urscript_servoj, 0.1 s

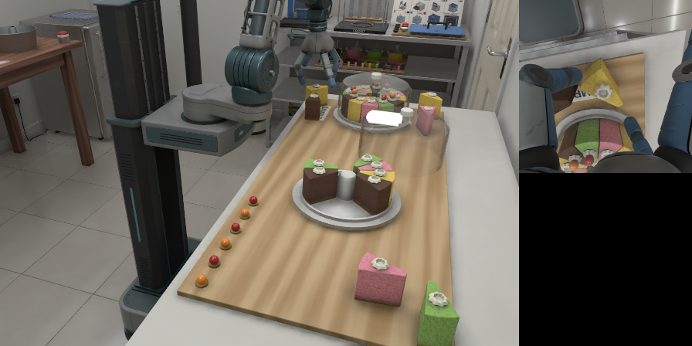R joints 14 -91 16 102 5 59 38, 323 336 115, 5 4 -100, 82 57 7, 88, tips 0 -54 157, 124 0 138, 0 53 158, -124 0 138. Torso joints 586. Base. Camera 619 -1132 574, -28 82 -49, 95 33 0
servoj([0.2419, -1.5935, 0.2814, 1.7818, 0.0865, 1.0284, 0.6686])
rq_move(115)
set_thumb([0.000, -0.054, 0.157])
set_index([0.124, 0.000, 0.138])
set_middle([0.000, 0.053, 0.158])
set_ring([-0.124, 0.000, 0.138])
set_torso([0.586])
set_base([0.000, 0.000, 0.0000])

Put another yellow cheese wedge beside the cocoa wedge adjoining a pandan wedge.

servoj([0.2441, -1.5958, 0.2895, 1.7894, 0.0851, 1.0120, 0.6704])
rq_move(114)
